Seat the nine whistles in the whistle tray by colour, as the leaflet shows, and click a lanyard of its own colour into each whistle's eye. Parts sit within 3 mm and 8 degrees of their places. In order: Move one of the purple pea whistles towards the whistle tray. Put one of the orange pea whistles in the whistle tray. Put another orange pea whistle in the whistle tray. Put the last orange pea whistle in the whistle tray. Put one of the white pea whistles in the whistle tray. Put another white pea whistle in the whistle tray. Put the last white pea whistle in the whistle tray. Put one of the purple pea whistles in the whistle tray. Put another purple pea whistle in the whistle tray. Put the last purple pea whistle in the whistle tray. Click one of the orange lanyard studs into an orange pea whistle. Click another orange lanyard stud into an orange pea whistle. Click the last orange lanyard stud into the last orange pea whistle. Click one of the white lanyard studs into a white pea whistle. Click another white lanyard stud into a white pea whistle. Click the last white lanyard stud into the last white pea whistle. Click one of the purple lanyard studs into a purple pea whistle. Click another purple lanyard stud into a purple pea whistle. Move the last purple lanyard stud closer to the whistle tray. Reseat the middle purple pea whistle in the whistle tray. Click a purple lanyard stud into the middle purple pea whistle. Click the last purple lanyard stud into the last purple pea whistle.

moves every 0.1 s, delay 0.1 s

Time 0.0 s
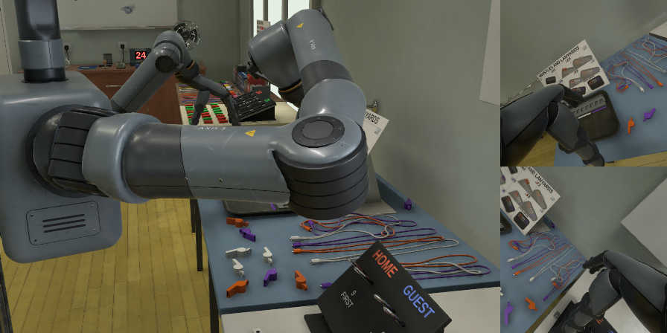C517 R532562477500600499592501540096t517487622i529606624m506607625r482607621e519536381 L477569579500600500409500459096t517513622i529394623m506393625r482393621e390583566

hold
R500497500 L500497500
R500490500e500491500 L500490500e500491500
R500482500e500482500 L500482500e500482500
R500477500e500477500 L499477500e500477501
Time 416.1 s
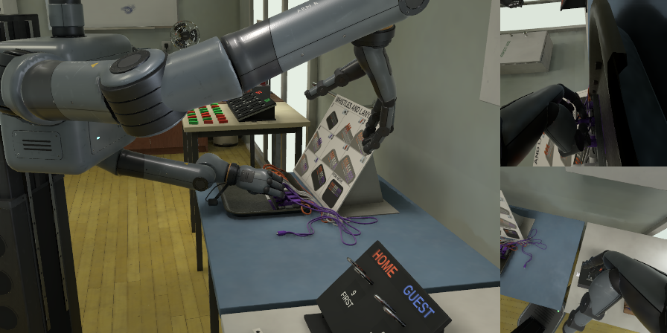C517 R537539456442574534579562500096t517487622i529606623m506607625r482607621e467522414 L521627600575550543439529574000t517467608i525446609m506456568r487458561e385586593

L500504500
L500503500
L500503500
L499502500
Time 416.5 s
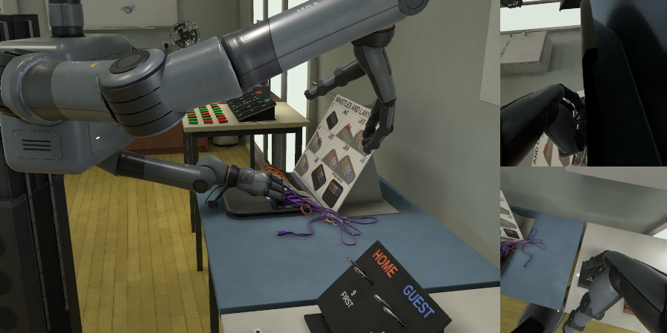C517 R536539456442574534579562500096t517487622i529606623m506607625r482607621e467522414 L521628600575550543439529574000t516467608i525446609m506456568r487458561e386587592

hold
Li500503498m500500501
L500500500500500501500i500504498m500501500
L500498500500500502500t502496499m500500499r500500499
L501496500m500500498r500500498
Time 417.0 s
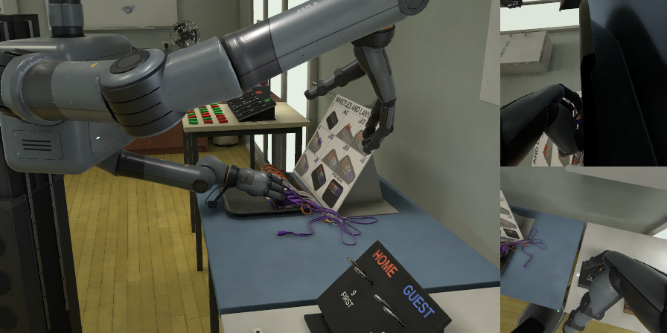C517 R536539456442574534579562500096t517487622i529606623m506607625r482607621e467522414 L521628600575550543439528574000t516467608i525446609m506456568r487458561e385586592

L501497500500500501500t502498499i500503498
Lt501498499m500500501r500501500
Lr500500501
Li500503499
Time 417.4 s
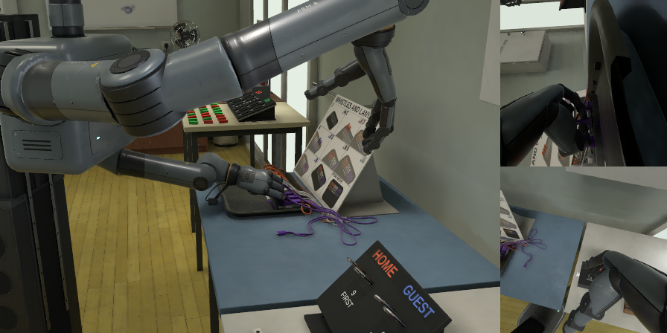C517 R536539456442574534579562500096t517487622i529606623m506607625r482607621e467522414 L521627600574552543438527574000t517467608i525446609m506456567r487458559e386586593

Lm500500501r500500501
hold
hold
L499501500i500502499
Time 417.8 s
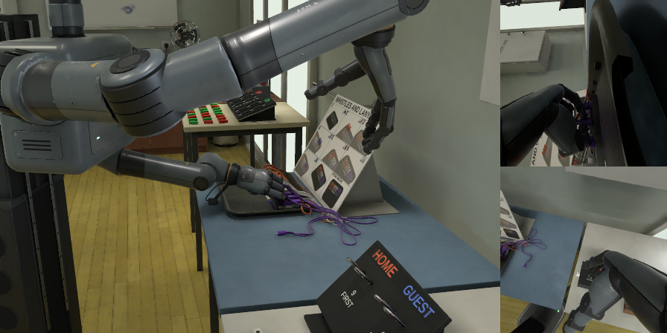C517 R536539456442574534579562500096t517487622i529606623m506607625r482607621e467522414 L521627600574551543438527574000t517467608i525446609m506456568r487459561e386586593

L499502500t500499500i500501500
L499502500t500501500i500499500
L500501500t500502500i500498500
Lt500503500i500497500
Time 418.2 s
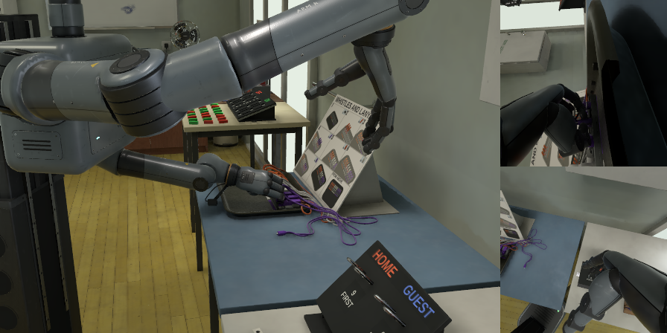C517 R536539456442574534579562500096t517487622i529606623m506607625r482607621e467522414 L521628600574551543438527574000t517467608i525446610m506456568r487459561e385586593

Lt500503500i500497500
L498499499t500506500i501491500m500500501r500500501
L494497497t501503500m500500504r500501503
L491496495t501500500m500500505r500501505
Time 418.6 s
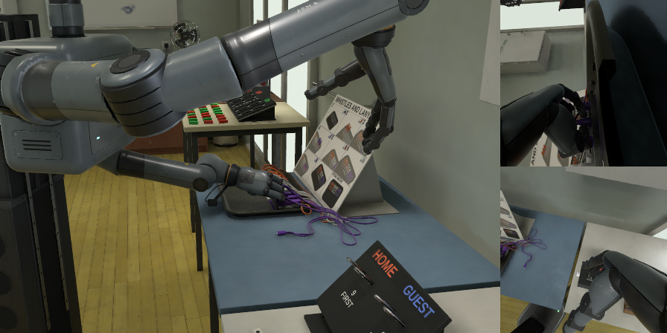C517 R537539456442574534579562500096t517487622i529606623m506607625r482607621e467522414 L521628600574551543438527574005t517470608i525443609m506456568r487459561e385586593

L489495493i500498500
L488493491m500500503r500500503
L488491488498501502500
L493485480494506512500r500500501
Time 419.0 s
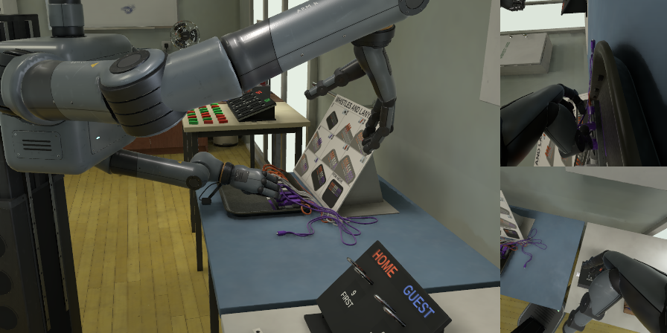C517 R536539456442574534579562500096t517487622i529606623m506607625r482607621e467522414 L516626597574552543438527574009t517472608i526435609m506456574r487460566e381584590

L497481472489511524500
L502485469487513530500e534478570
L505492470487512531500e551479566
L506496471488511532500e562478559
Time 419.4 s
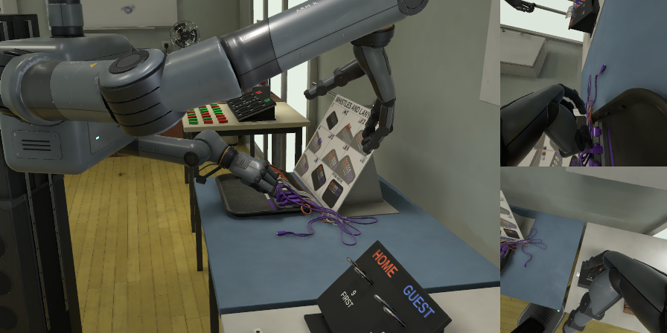C517 R536539456442574534579561500096t517487622i529606623m506607625r482607621e467522414 L514620586560576526441520578009t517471608i526435609m506456575r487460566e386577609

L506497472489510533500e569479547
L507498473489509533500e571484531
L508499474489508533500e571492516
L509502474490507533500
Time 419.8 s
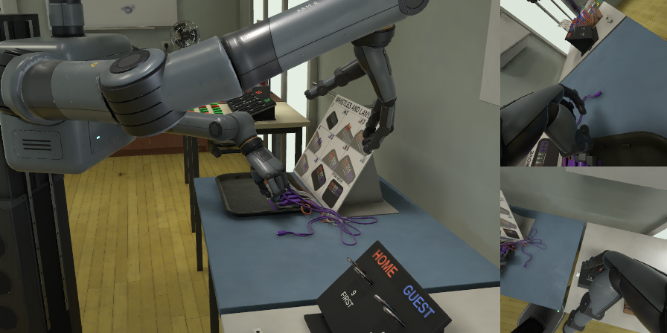C517 R536539456442574534579561500096t517487622i529606623m506607625r482607621e467522414 L515619573520598505446507584009t517471608i526435609m506456575r487460567e414569629

L509506473490506533500
L509510473491504531500
L508513474493503526500
L505510482496502517500
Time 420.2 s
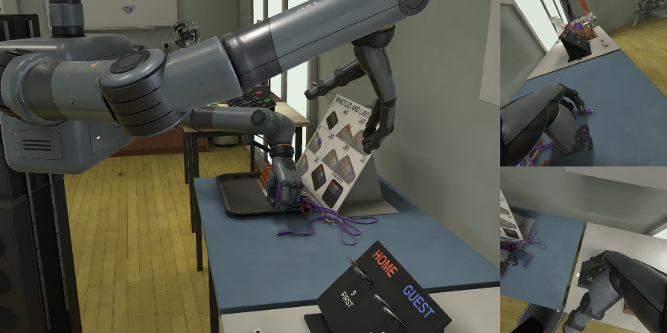C517 R537539456442574534579561500096t517487622i529606623m506607625r482607621e467522414 L517622562477597492452496588009t517471608i526435609m506456575r487460567e442571626

L502506489498501509500
hold
R499499501 L500500499
hold
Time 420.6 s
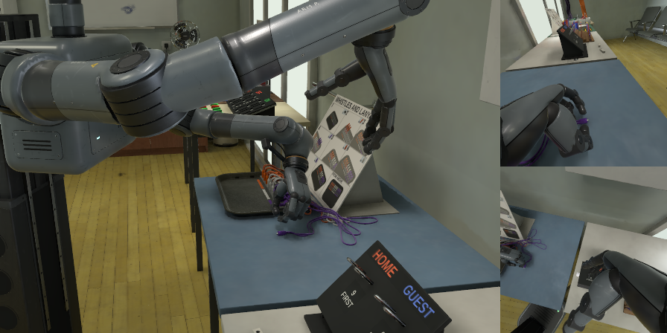C517 R537539456442574534579562500096t517487622i529606623m506607625r482607621e467522414 L518625554455589487456491589009t517471608i526435609m506456575r487460567e451574621

L501500500
hold
hold
hold
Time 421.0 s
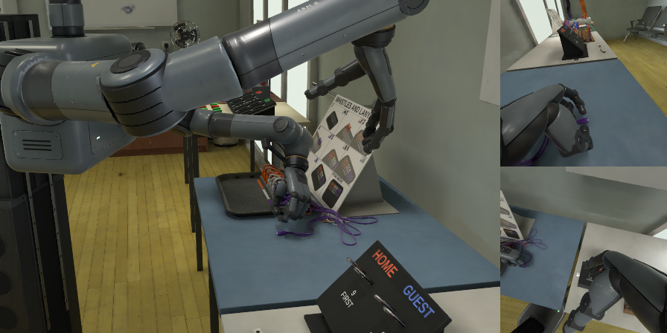C517 R537539456442574534579562500096t517487622i529606623m506607625r482607621e467522414 L518625554456589487456491589009t517471608i526435609m506456575r487460567e451574621

L501502498499500500500t500501500i500499500
L503506495
L505512492500499500500
L507517490500498500500
L505518493
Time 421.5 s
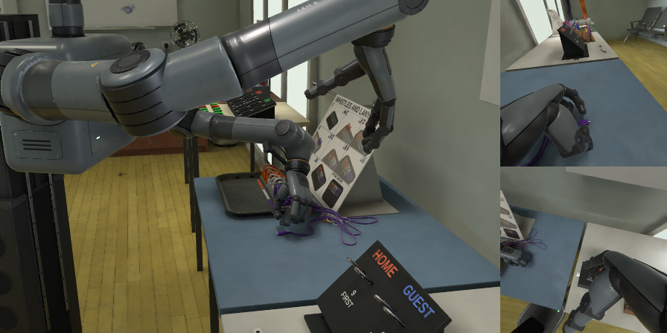C517 R537539456442574534579562500096t517487622i529606623m506607625r482607621e467522414 L519628552456589486456491589010t517472608i526435609m506456575r487460567e452575619

L502515497
L500511499
L500507500
hold
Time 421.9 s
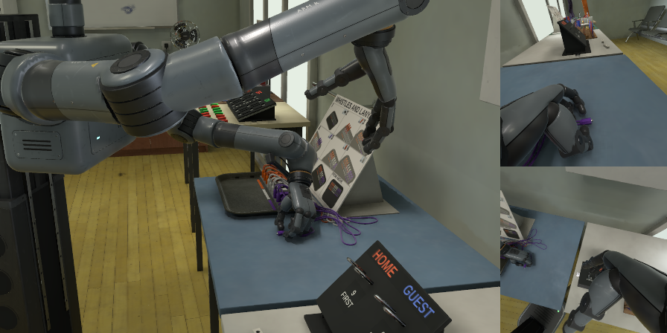C517 R537539456442574534579562500096t517487622i529606623m506607625r482607621e467522414 L521634550456589486455492589011t517472608i526435609m506456575r487460566e453578616

L499504501
hold
hold
L499502501t500497500i500503500
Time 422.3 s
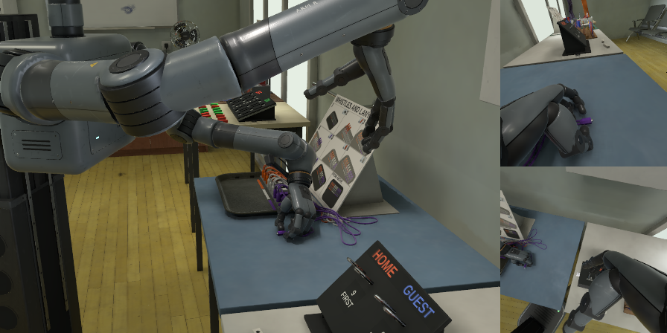C517 R536539456442574534579561500096t517487622i529606623m506607625r482607621e467522414 L521635550457589486455493589011t517472608i526435609m506456575r487460566e453578616

L499500501t500495500i500506500
hold
Li500506500
Li500506500
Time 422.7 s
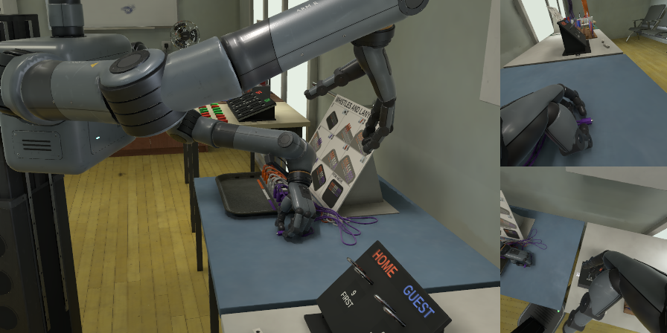C517 R536539456442574534579562500096t517487622i529606623m506607625r482607621e467522414 L521635550457589486455492589004t517468608i525439610m506456575r487460566e453578616

Li500506500
Lt500498499i500506499
Lt500500499i500502499
Lt500497498i499504497m500500499r500500499
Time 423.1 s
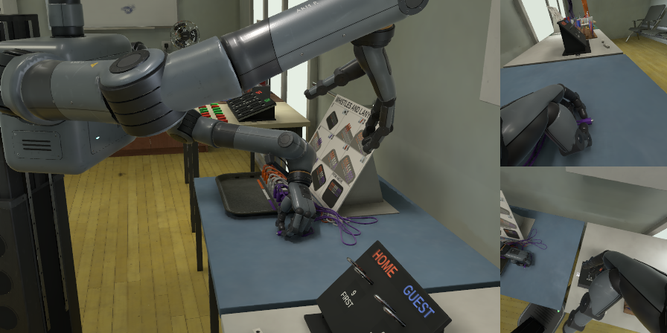C517 R536539456442574534579562500096t517487622i529606623m506607625r482607621e467522414 L521634550457589486455492589000t517468608i525445610m506456575r487460566e453578616

L499496500t501495498i500505497m500500497r500500497
L499490500
L500480501t501496499i500504498m500500497r500500497
L501469501500500499500t501497499i500503498m500500497r500500497
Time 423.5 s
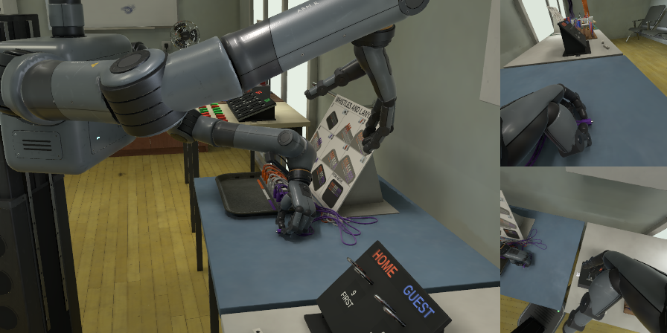C517 R537539456442574534579562500096t517487622i529606623m506607625r482607621e467522414 L521632550456589486455492589000t517467607i525446609m506456572r487460564e453577617

L502454500501500495500t500497499m500500497
L502444500503499491500r500499498
L503439501505499486500
L505440503506499480500
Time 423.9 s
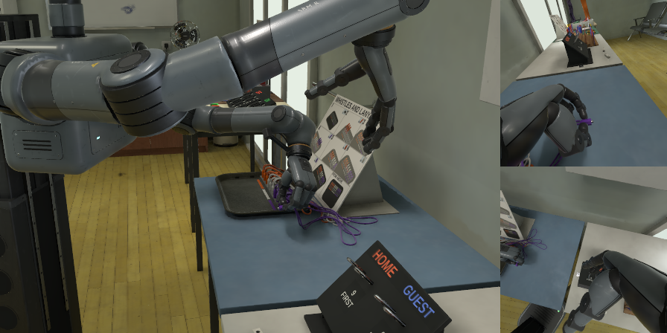C517 R537539456442574534579562500096t517487622i529606623m506607625r482607621e467522414 L522614550463592488453493588000t517467607i525446609m506456569r487460561e452572622

L511446511507498477500i500504498
L518453522507497474500t501496499m500500499
R500500500 L525471534508497473500m500500498r500499499
L530488543509496472500i500505497r500499498
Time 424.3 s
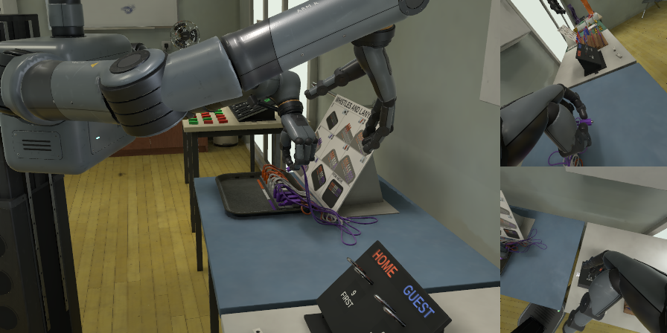C517 R536539456442574534579562500096t517487622i529606623m506607625r482607621e467522414 L528590556497600497449501586000t517467608i525446609m506456569r487459561e448563629

L530502548510495471500t501496498m500500498e466507505
L524513549510494471500e459516499
L509526544510493472500r500500499e447524492
L492536536511493473500e435532481
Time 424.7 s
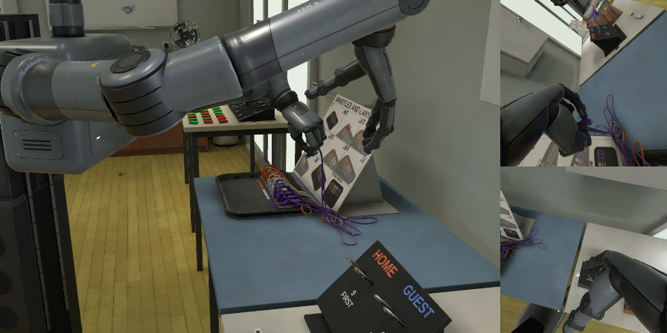C517 R537539456442574534579562500096t517487622i529606623m506607625r482607621e467522414 L541589576538592512446511583000t517467608i525446609m506456566r487458559e435565632

L476539523510493475500e428538466
L466540512509493477500e425539449
L463544507509492478500e426534432
L464547507509492480500e436525423
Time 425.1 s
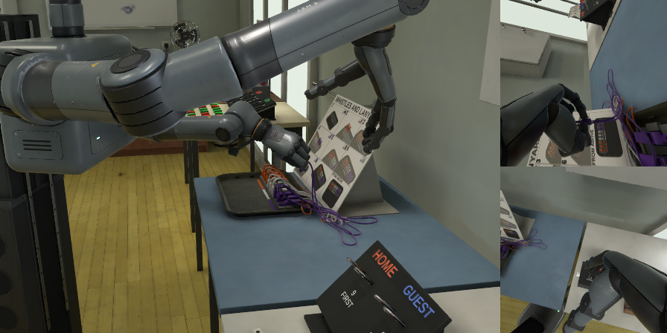C517 R537539456442574534579562500096t517487622i529606623m506607625r482607621e467522414 L536601588564572527444519580000t517467607i525446609m506456566r487458558e405579618

L474543506507494485500e459516436
L486536507505496491500e481510457
L495525506503498496500i500504498e494506478
L498514504t501498499i500503498r500500501e499503492
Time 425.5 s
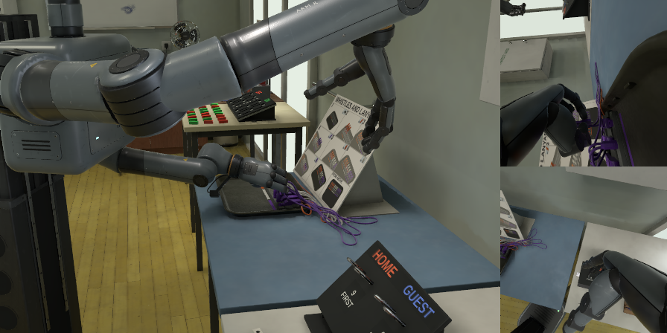C517 R536539456442574534579562500096t517487622i529606623m506607625r482607621e467522414 L523619591576550541442525577000t517467607i525446609m506456566r487458558e386587593

Lm500500501r500500502e500501498
L499502500m500500502
hold
hold
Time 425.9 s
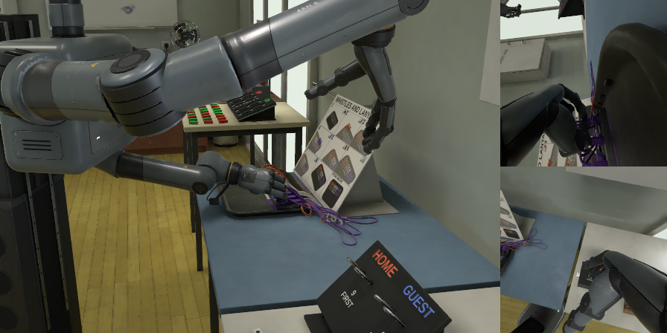C517 R536539456442574534579562500096t517487622i529606623m506607625r482607621e467522414 L522624593577548543441525577000t517467607i525446609m506456567r487458560e386587591

hold
hold
hold
hold
L499499500501501500500
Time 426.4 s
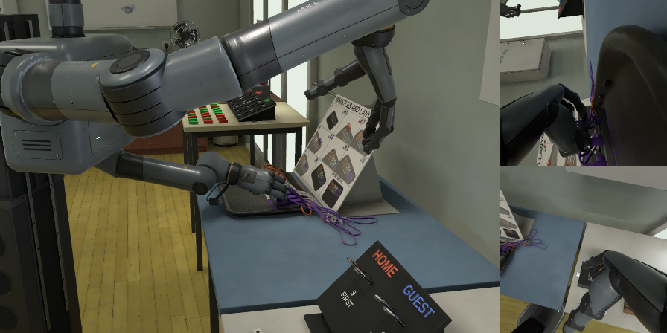C517 R536539456442574534579562500096t517487622i529606623m506607625r482607621e467522414 L522624592576548543441525577000t517467607i525446609m506456568r487458560e386587591

L498499499502501500500
L498501499503501500500
L499503499504502500500
L499504499
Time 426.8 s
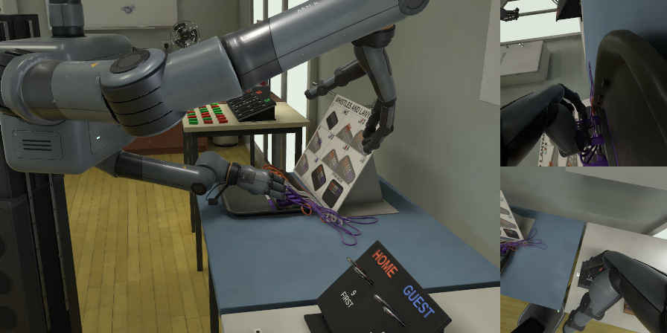C517 R536539456442574534579562500096t517487622i529606623m506607625r482607621e467522414 L522624592577547543443522579000t517467607i525446609m506456568r487458560e385587591

L500504499
L500503500
L500503500
L500504500
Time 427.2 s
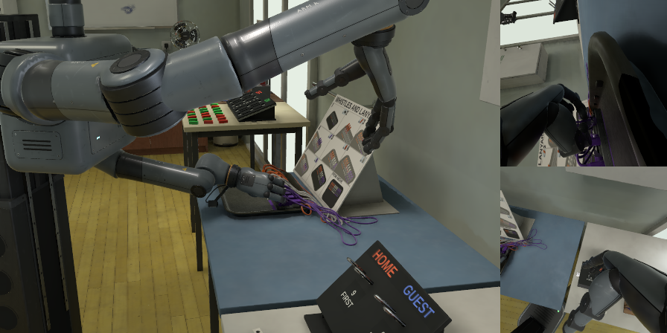C517 R537539456442574534579562500096t517487622i529606623m506607625r482607621e467522414 L522626592578546543443521580000t518467607i525446609m506456568r487458560e386587591

L500504500
L500503500
L500503500
L500503500
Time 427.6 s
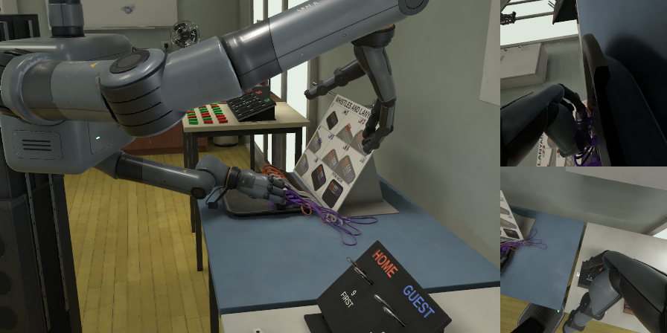C517 R536539456442574534579562500096t517487622i529606623m506607625r482607621e467522414 L522627592578546543444521580000t517467607i525446609m506456568r487458560e386587591

L499503500
L500502500t501496499i500503499r500501501
hold
L500499501t501495499i500504498m500500499r500500499
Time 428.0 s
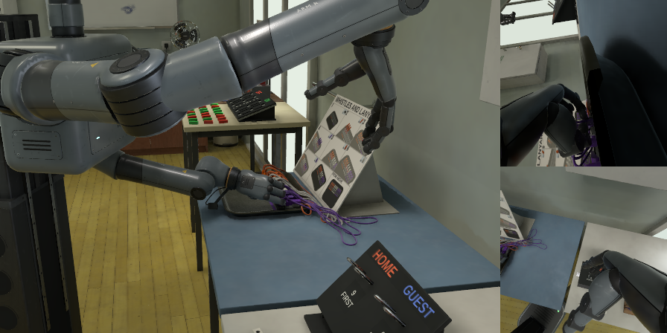C517 R536539456442574534579562500096t517487622i529606623m506607625r482607621e467522414 L522627592578546543443521580000t517467607i525446609m506456568r487459560e386587591

L501497501m500500498
L501497501t501496499r500499498
Lt501497499i500503498
Lm500500501r500500501
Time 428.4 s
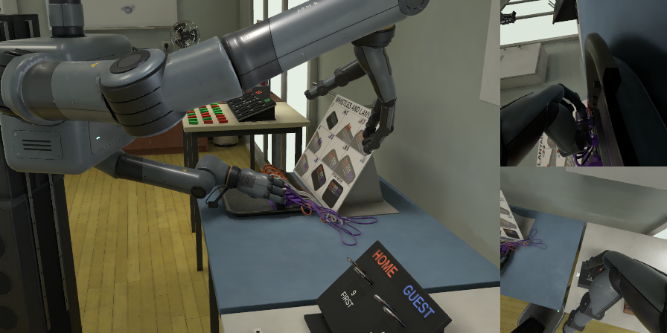C517 R537539456442574534579562500096t517487622i529606623m506607625r482607621e467522414 L522626592578546543443521580000t517467608i525446610m506456566r487458559e386587591

Lt500497499m500500502
Lr500501502
hold
hold
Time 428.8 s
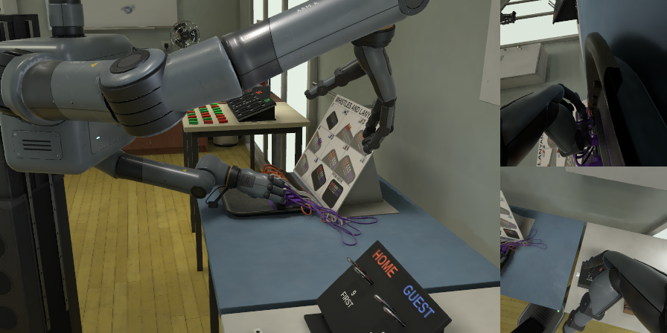C517 R537539456442574534579562500096t517487622i529606623m506607625r482607621e467522414 L522626592578546543443521580000t517467608i525446610m506456568r487459560e386587591

L500501500t500499499i500502499
L500502500t501500500i500501500r500499499
L500502500t500501500i500499500
Lt500502500i500498500
